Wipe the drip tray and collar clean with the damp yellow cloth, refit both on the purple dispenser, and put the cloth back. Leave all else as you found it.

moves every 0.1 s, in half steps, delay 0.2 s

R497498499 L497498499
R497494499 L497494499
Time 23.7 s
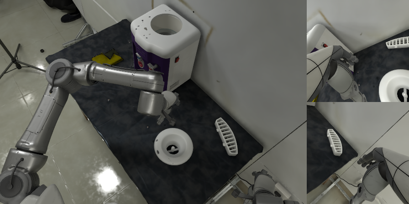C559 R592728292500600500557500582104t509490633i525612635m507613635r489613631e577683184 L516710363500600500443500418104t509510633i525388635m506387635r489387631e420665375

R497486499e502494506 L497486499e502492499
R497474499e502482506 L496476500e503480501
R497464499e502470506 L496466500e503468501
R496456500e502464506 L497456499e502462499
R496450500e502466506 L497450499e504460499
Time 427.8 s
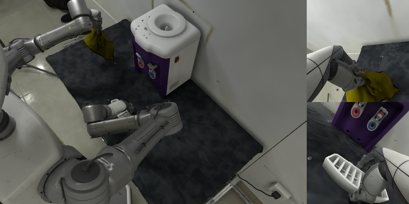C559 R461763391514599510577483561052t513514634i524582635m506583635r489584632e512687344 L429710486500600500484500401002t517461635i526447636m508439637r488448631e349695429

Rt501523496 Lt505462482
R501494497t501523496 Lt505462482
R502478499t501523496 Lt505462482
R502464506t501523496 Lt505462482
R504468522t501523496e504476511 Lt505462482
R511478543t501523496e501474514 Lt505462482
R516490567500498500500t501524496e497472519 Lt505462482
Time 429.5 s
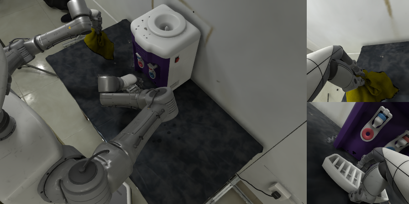C559 R474760430513599511574483565052t513514634i524582635m507583636r489584632e507676352 L429710486500600500484500401002t517461635i526447636m508439637r488448631e349695429

Rt501523496 Lt505462482
Rt501523496 Lt505462482
R501498497t501523496 Lt505462482
Rt501523496 Lt505462482
Rt501523496 Lt505462482
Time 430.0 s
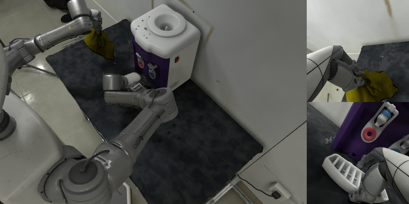C559 R477761432513598511574483565052t513514634i524582635m507583636r489584632e507677352 L429710486500600500484500401002t517461635i526447636m508439637r488448631e349695429

Rt501523496 Lt505462482
Rt501523496 Lt505462482
Rt501523496 Lt505462482
Rt501523496 Lt505462482
Rt501523496 Lt505462482
Rt501523496 Lt505462482
Rt501523496 Lt505462482
Rt501523496 Lt505462482
R504500500t501523496 Lt505462482
R505504502500498500500t501523496 Lt505462482
R505506502t501523496 Lt505462482
R505504502t501523496 Lt505462482
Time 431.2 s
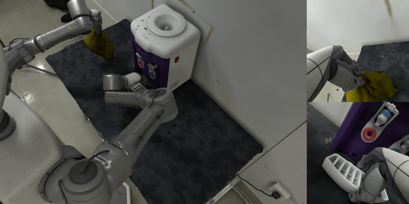C559 R478762433513598511574483565052t513514634i524582635m507583636r489584632e507677352 L429710486500600500484500401002t517461635i526447636m508439637r488448631e349695429

R504502499t501523496 Lt505462482
R501502497t501523496 Lt505462482
Rt501523496 Lt505462482
Rt501523496 Lt505462482
Rt501523496 Lt505462482
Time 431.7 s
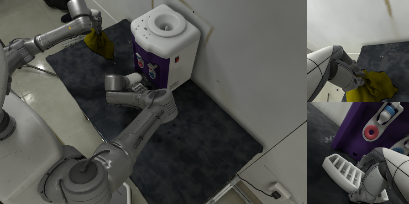C559 R478763434513598511574483565052t513514634i524582635m507583636r489584632e507678352 L429710486500600500484500401002t517461635i526447636m508439637r488448631e349695429

Rt501523496 Lt505462482
Rt500515498i500492499m500495499r500498499 Lt505462482
Rt500504500i500498500m500499500r500499500 Lt505462482
Rt500499500i500501500m500501500r500501500 Lt505462482
Lt505462482
Ri500501500m500501500r500501500 Lt505462482
Rt500499500i500501500m500501500r500502500 Lt505462482
Rt500497500i500504500m500504500r500504500 Lt505462482
Rt499494500i500508500m500508500r500508500 Lt505462482
Rt499497500 Lt505462482
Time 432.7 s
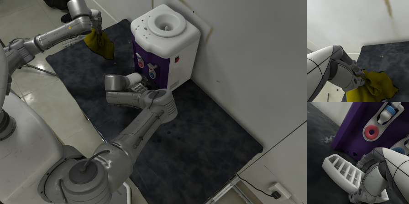C559 R478763434513598511574483565057t512511634i525585635m507585636r489586632e507678352 L429710486500600500484500401002t517461635i526447636m508439637r488448631e349695429

Rt500501500 Lt505462482
R501494497r500501500 Lt505462482
R501478497 Lt505462482
R499462496e509474505 Lt505462482
R494458491 Lt505462482
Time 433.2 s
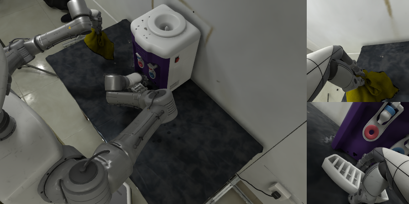C559 R479762434513598511574483565067t512509634i525592635m507592636r489593632e508677352 L429710486500600500484500401002t517461635i526447636m508439637r488448631e349695429

R483462483 Lt505462482
R461478468499502503500 Lt505462482
R442492452497502503500e489506504 Lt505462482
R429498442497502503500e481512507 Lt505462482
R432504443497502503500e477518507 Lt505462482
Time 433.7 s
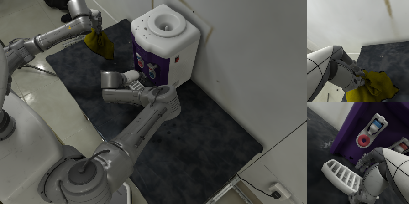C559 R472754429512599511574484565067t512510634i525592635m507592636r489593632e509673352 L429710486500600500484500401002t517461635i526447636m508439637r488448631e349695429

R449518458 Lt505462482
R471532477 Lt505462482
R493538492 Lt505462482
R505534502 Lt505462482
R517518510 Lt505462482
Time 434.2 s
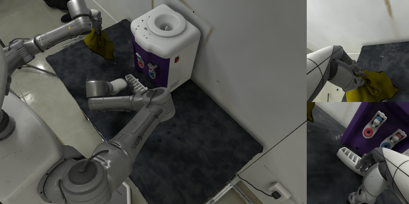C559 R459759418510599509575486565067t512510634i525592635m507592636r489593632e504680353 L429710486500600500484500401002t517461635i526447636m508439637r488448631e349695429

R521506515e503496501 Lt505462482
R525500518e503490503 Lt505462482
R527498519m500500499 Lt505462482
R527496519 Lt505462482
R527496519 Lt505462482
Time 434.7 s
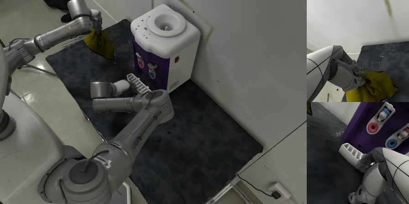C559 R464763423510599509575486564067t512510634i525592635m507592636r489593632e505680352 L429710486500600500484500401002t517461635i526447636m508439637r488448631e349695429

R525498518 Lt505462482
R521498515 Lt505462482
Lt505462482
Rm500500501 Lt505462482
Lt505462482
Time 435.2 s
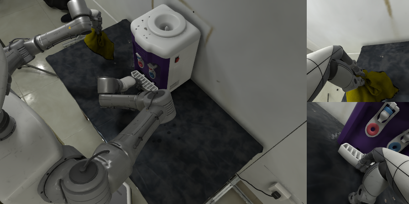C559 R471763428510599509575486565066t512510634i525592635m507592635r489593632e506679352 L429710486500600500484500401002t517461635i526447636m508439637r488448631e349695429

R501498497 Lt505462482
Lt505462482
Lt505462482
R502498499m500500499 Lt505462482
R503498501 Lt505462482
R505498502 Lt505462482
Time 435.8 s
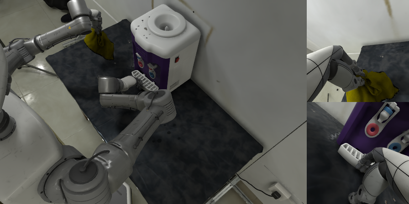C559 R471763428510599509575486565066t512510634i525592635m507592636r489593632e506679352 L429710486500600500484500401002t517461635i526447636m508439637r488448631e349695429

R508498503500502500500 Lt505462482
R508498503e496494506 Lt505462482
R508498503m500501501 Lt505462482
R509498505m500503501 Lt505462482
R510500504 Lt505462482
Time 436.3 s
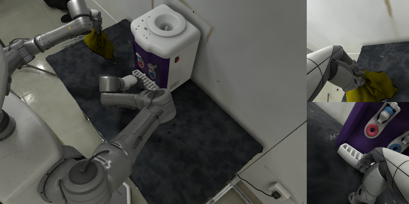C559 R473763430511599509576486564065t512510634i525592635m507590635r489593632e506678353 L429710486500600500484500401002t517461635i526447636m508439637r488448631e349695430

R510502504 Lt505462482
R512502504m499507501 Lt505462482
R512502504m499509501 L501498497t505462482
R508500503m500502500 Lt505462482
R508500503 Lt505462482
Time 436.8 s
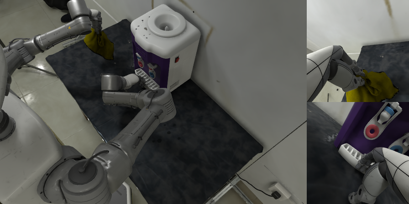C559 R475763432511599509576486564066t512510634i525592635m506592636r489593632e506678352 L429710486500600500484500401002t517461635i526447636m508439637r488448631e349695430

Rm500504500 Lt505462482
Rm500506500 Lt505462482
Rm500507501 Lt505462482
Rm500508501 Lt505462482
Rm500509501 Lt505462482
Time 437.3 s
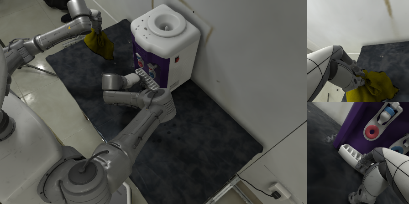C559 R475763432511599509576486564065t512510634i525592635m506588635r489593632e506678352 L429710486500600500484500401002t517461635i526447636m508439637r488448631e349695430

Lt505462482
Rm501510501 Lt505462482
Lt505462482
Rm501511500 Lt505462482
Lt505462482
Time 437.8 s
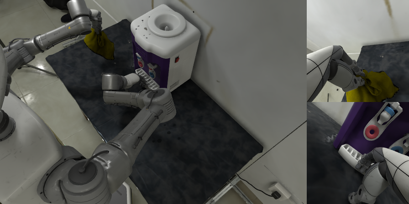C559 R475763432511599509576485564065t512510634i525592635m506589635r489593632e506678352 L429709486500600500484500401002t517461635i526447636m508439637r488448631e349695430

Rm501511500 Lt505462482
Rm501512500 Lt505462482
Lt505462482
Lt505462482
Rm501513501 Lt505462482
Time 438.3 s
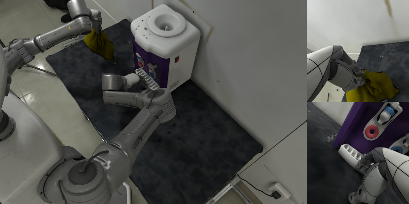C559 R475763432511599509576486564065t512510634i525592635m506590635r489593632e506678352 L429709486500600500484500401002t517461635i526447636m508439637r488448631e349695430

Lt505462482
Lt505462482
Rm501513500 Lt505462482
Lt505462482
Lt505462482
Rm501514500 Lt505462482
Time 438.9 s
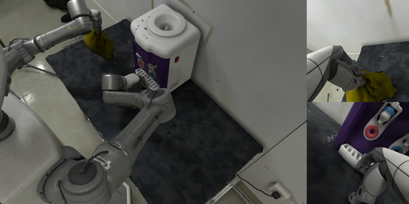C559 R475763432511599509576486564066t512510634i525592635m507591635r489593632e506678352 L429709486500600500484500401002t517461635i526447636m508439637r488448631e349695430

Lt505462482
R501500497 L501504497t505462482
R488500486 L502524499t505462482
R472498473 L502544499t505462482
R463492467m500505500e494500502 L502550499t505462482
R460482464m499492500e494494507 L502550499t505462482
R457468461m499489500e498490505 L501552497t505462482
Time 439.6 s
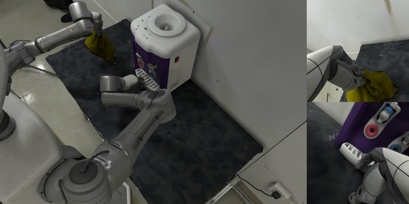C559 R471763428511599509576486564072t512510634i525592635m507604635r489593632e506679352 L429717486500600500484500401002t517461635i526447636m508439637r488448631e348698427

R456456460m499491500e499486507 L502552499t505462482
R453440458m500496500e497480510 L502554499t505462482
R454436460m500498500e497480510 L502554499t505462482
R463446467e496480510 L502552499t505462482
R476466477 L502552499500500500500t505462482
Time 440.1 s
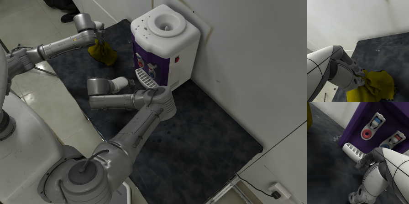C559 R459751418510599510576486564067t512510634i525592635m506593635r489593632e506674354 L430732487500600500484500401002t517461635i526447636m508439637r488448631e348704423

R489482489 L502552499t505462482
L502552499t505462482
L502554499t505462482
R499498496 L502552499502500499500t505462482e504512490
L502546499t505462482
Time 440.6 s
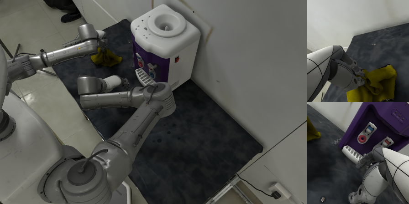C559 R455745415510599509576486564066t512510634i525592635m506592635r489593632e505672355 L430747487499600499483499401002t517461635i526447636m508439637r488448631e349709419

L500534500t505462482
L499518498t505462482
L501504497t505462482
L501498497500500500500t505462482
Lt505462482
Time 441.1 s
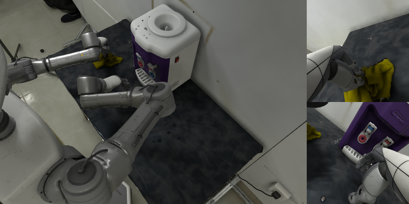C559 R454745414510599509576486564066t512510634i525592635m506592635r489593632e505672355 L430757488500600500483500401002t517461635i526447636m508439637r488448631e349711417

Lt505462482
Lt504465483i494519490m498514493r500499500
Lt501483493i498502498m498500497r500486502
Lt497515500i502477502m498480500r500467502
Lt495531500i502461501m499469499r500467500
Lt494535499i499468499m499474498
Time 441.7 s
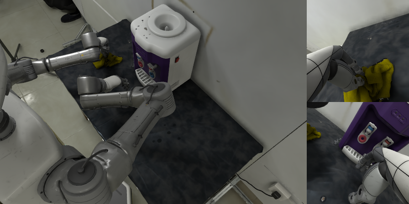C559 R454745414510599509576486564066t512510634i525592635m506592635r489593632e505672355 L430757488500600500483500401010t517461634i526440636m507432637r488432634e349711417

Lt497520498i497481497m500485498r500489498
Lt499506499i498494498m500496499r500492499
hold
hold
hold
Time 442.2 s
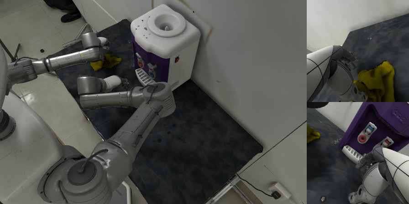C559 R454745414510599509576486564066t512510634i525592635m506592635r489593632e505672355 L430757488500600500483500401071t511493634i525406635m507405635r488405631e349711417

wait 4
L499494496
L499482498
L501470497
L500464496
L500464494
L499462492
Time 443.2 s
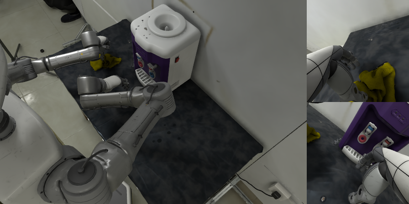C559 R454745414510599509576486564066t512510634i525592635m506592635r489593632e505672355 L431753488500600500483500401071t511493634i525406635m507406635r488405631e349710418

L498458490
L499444486
L498430479
L497420475e493474520
L496420474
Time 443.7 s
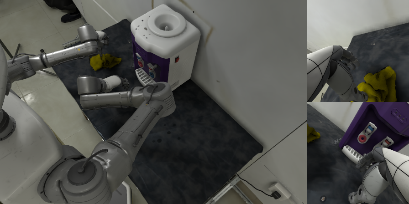C559 R454745414510599509576486564066t512510634i525592635m506592635r489593632e505672355 L430740485500600500483500401071t511493634i525406635m507406635r488405631e347707420

L496434480
L499456486
L499478492
L500492496
hold
